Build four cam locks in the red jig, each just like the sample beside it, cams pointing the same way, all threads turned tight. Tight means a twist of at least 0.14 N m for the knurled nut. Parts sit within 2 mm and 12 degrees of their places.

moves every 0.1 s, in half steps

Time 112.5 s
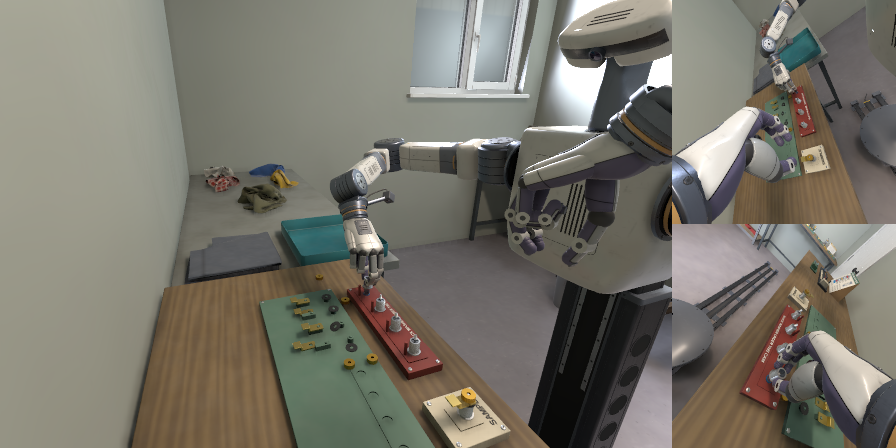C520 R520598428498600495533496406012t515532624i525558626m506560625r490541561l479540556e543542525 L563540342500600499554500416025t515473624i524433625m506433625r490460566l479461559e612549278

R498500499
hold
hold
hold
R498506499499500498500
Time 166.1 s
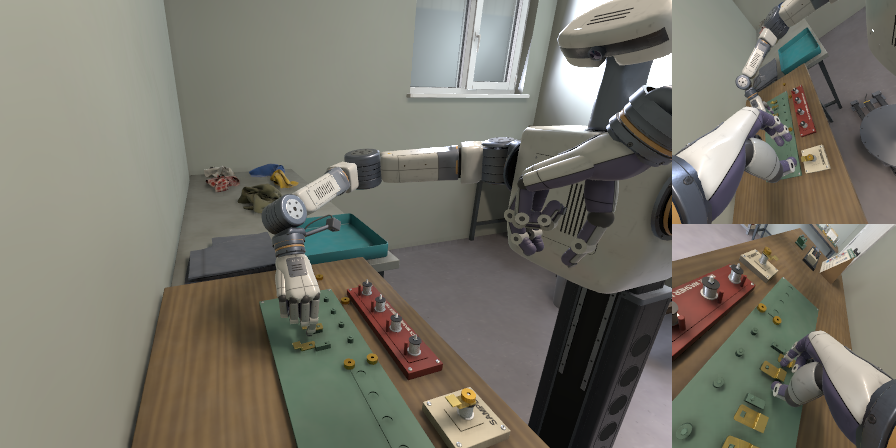C520 R487605394500600500534500406015t515526624i515569625m506543574r490540566l478539560e519545483 L563540342500600499554500416025t515473624i524433625m506433625r490460566l479461559e612549278

Rt500499500
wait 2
R500502500t500504500i500496500
R500504500
Rt500504500i500496500
Rt500504500i500496500
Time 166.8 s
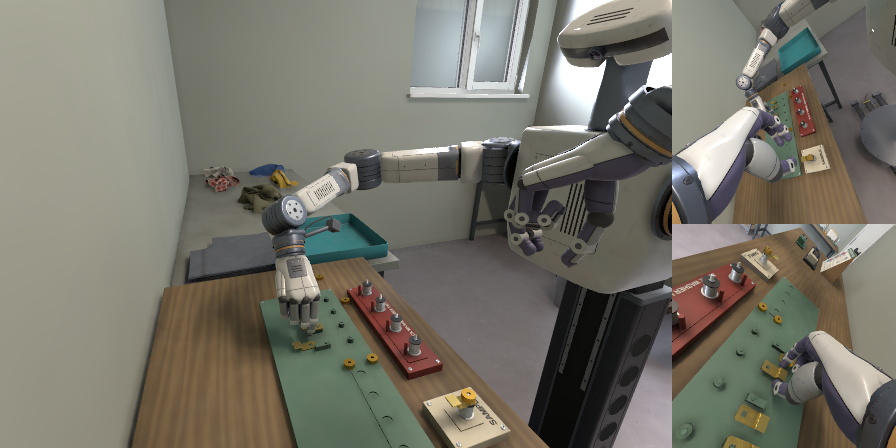C520 R487605394500600500534500406010t515529624i515565625m506543574r490540566l478539560e519545483 L563540342500600499554500416025t515473624i524433625m506433625r490460566l479461559e612549278

Ri500496500
Rt500503500i500496500
Rt500503500i500495500
R500498500t500501500i500498500
R500490500t500505498i501495498m500500498r500500498l501500498
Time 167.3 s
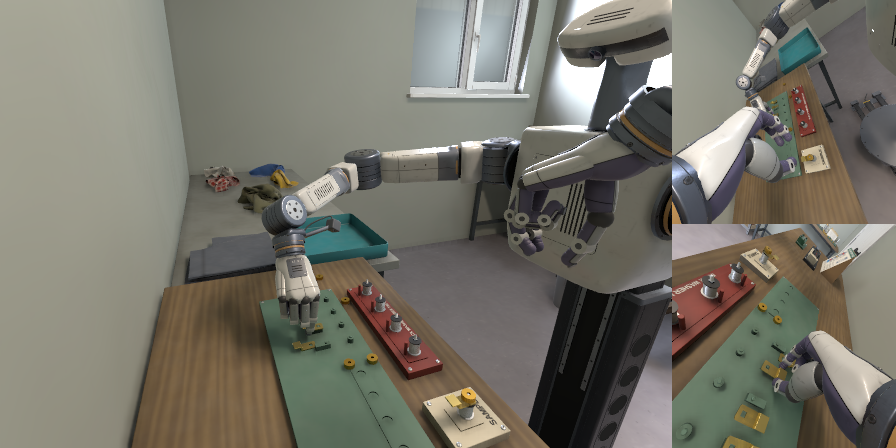C520 R487605394500600500534500406006t515531625i515562626m506543574r490540566l478539560e519545483 L563540342500600499554500416025t515473624i524433625m506433625r490460566l479461559e612549278

R501480502m500500497r500500497l501500497
R501458502t500507498i501493498m500500497
R504440499t500506499m500500497r500500497l500500497
R526432489501500502500m500500497r500500497e498458506
R554438478503500505500t501505499i501495499m500500497l500501498
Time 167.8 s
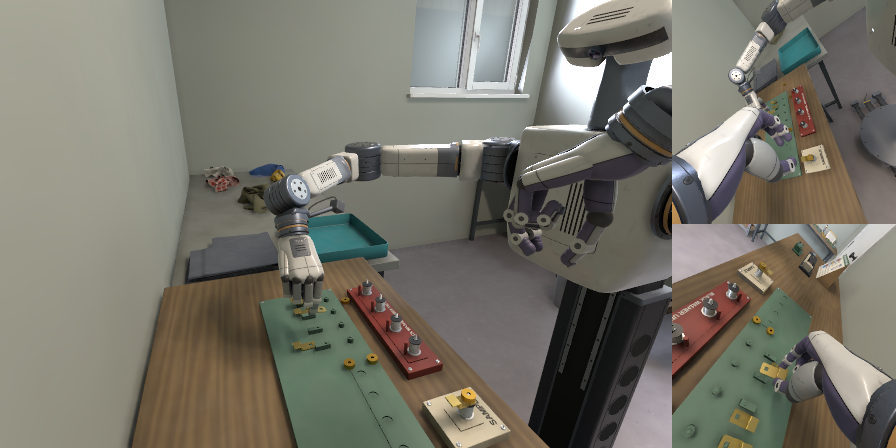C520 R490593393499600500534501406005t515532624i516560625m506544569r490540561l479539556e519540484 L563540342500600500554500416025t515473624i524433625m506433625r490460566l479461559e613549278

R581460468505498505500t501505499i501496499r500501498
R597484463505498505500
R602500460504498507500i500496499e498476491
R601500457502498507500e497472487
R602500460502498507500
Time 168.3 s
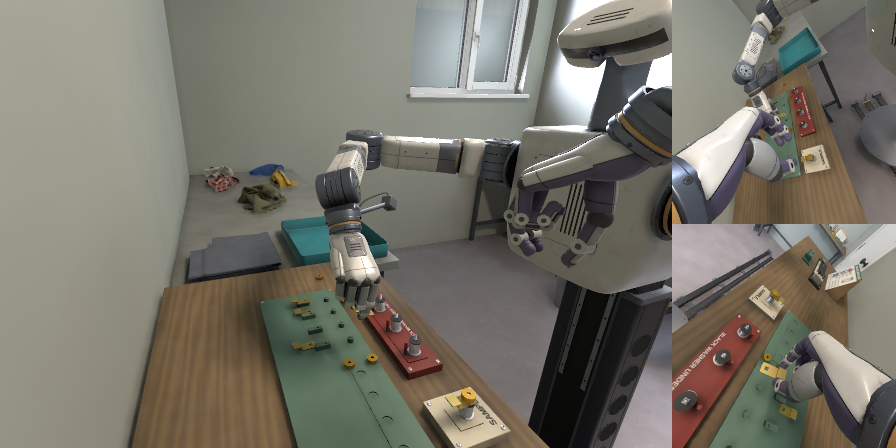C520 R514589383492600504535506406005t515532624i515561626m506544568r490541560l479540555e519532484 L563540342500600499554500416025t515473624i524433625m506433625r490460566l479461559e612549278

R600500461502498507500
R591506465503498505500
R573510470501498502500
R547518482
R521520491
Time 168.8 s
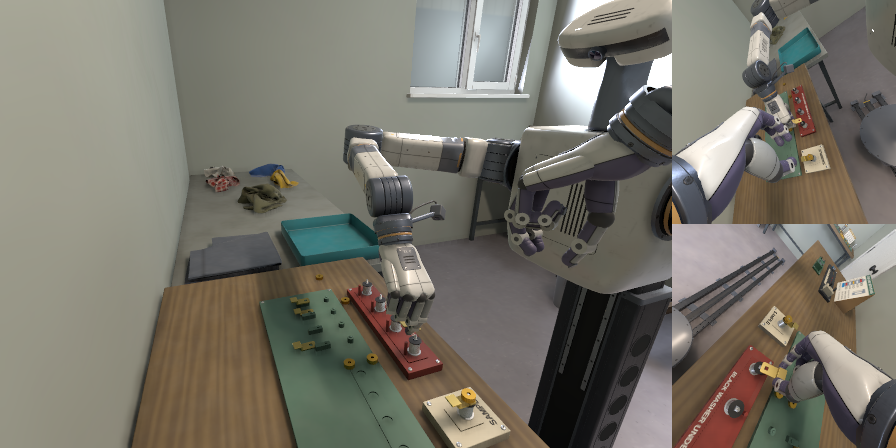C520 R532592376489599505536509407005t515532624i515561626m506544568r490541560l479540555e518529476 L563540342500600500554500416025t515473624i524433625m506433625r490460566l479461559e612549278

R507514498500500500500
R500506500
hold
hold
R500500500
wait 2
R499502498
R499506496e500496494
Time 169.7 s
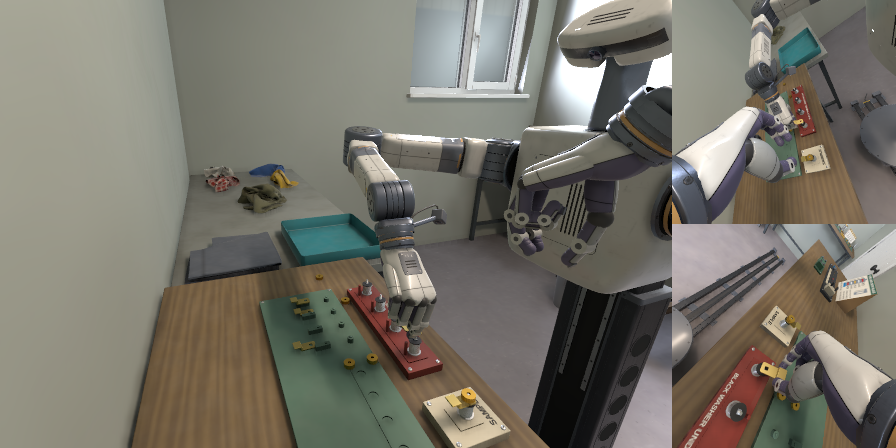C520 R532593376489599505536509407005t515532624i515561626m506544568r490541560l479540555e518530476 L563540342500600499554500416025t515473624i524433625m506433625r490460566l479461559e612549278

R499508496
R501508498
R500508500
R500510500
R500508500
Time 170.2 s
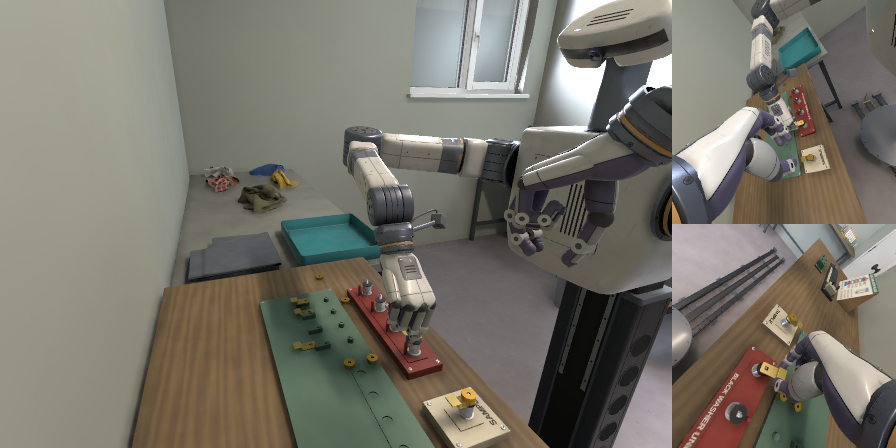C520 R532595376489599505536509407005t515532624i515561626m506544568r490541560l479540555e518530475 L563540342500600499554500416025t515473624i524433625m506433625r490460566l479461559e612549278

hold
hold
hold
hold
R502500499507514506500
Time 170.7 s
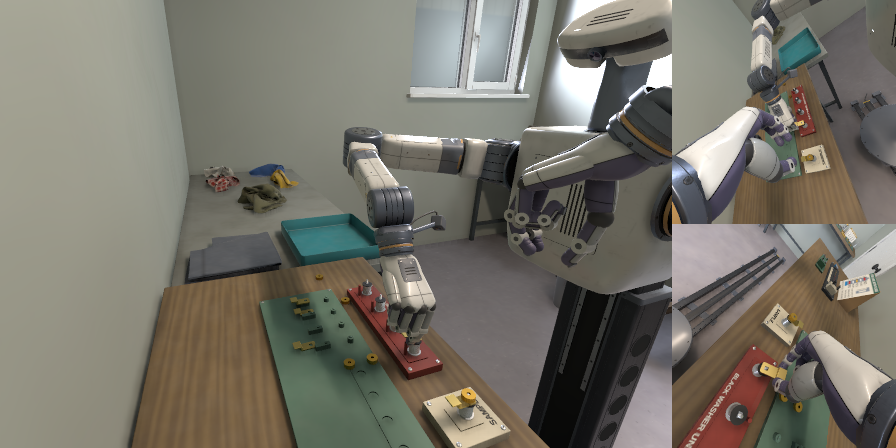C520 R532596376489599505536509407005t515532624i515561626m506544568r490541560l479540555e517530475 L563540342500600499554500416025t515473624i524433625m506433625r490460566l479461559e612549278

R507502498511526511500
R507506498510522509500
R502508499503510503500
R495506505498512501500
R492502508496514501500
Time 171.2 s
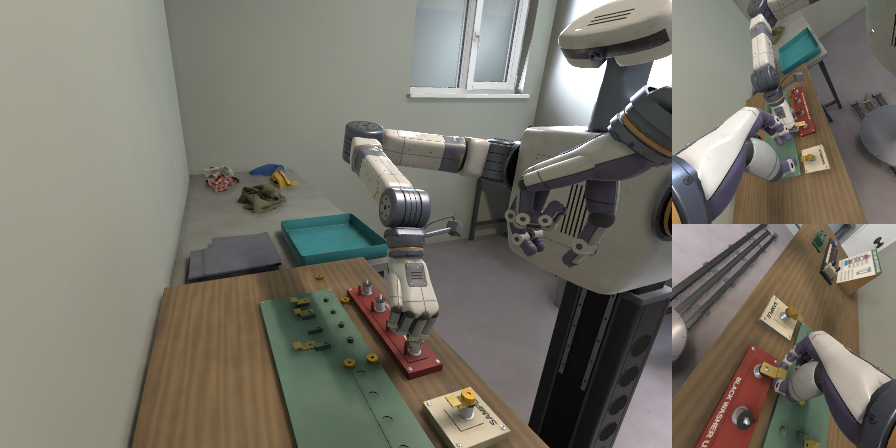C520 R532597376485598512521515403005t515532624i515561626m506544568r490541560l479540555e517527471 L563540342500600500554500416025t515473624i524433625m506433625r490460566l479461559e612549278

R493500504502492501500
R495502496507472498500
R494502498499492496500e500498506
R494502507489522493500
R496500505490510491500
